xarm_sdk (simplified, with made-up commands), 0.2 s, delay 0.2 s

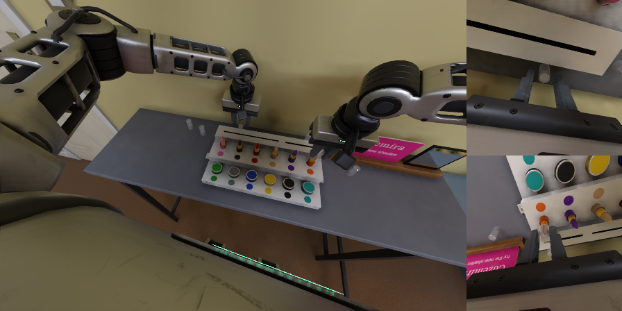R 408 -122 107, 18 2 -98, -8 100 0, 18. L 511 123 47, 10 1 -99, -7 100 0, 35. Base. Head 18 55. Camera 109 22 442, 54 18 -82, 31 -95 0
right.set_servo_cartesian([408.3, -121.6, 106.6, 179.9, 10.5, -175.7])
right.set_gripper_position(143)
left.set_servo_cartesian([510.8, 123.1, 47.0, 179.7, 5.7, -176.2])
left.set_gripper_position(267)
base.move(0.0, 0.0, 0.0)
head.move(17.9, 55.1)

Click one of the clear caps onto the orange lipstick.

right.set_servo_cartesian([412.5, -121.1, 99.0, 179.9, 7.3, -175.7])
right.set_gripper_position(67)
left.set_servo_cartesian([510.2, 123.5, 28.2, 179.8, 5.8, -176.1])
base.move(0.0, 0.1, 0.0)
head.move(17.8, 54.9)
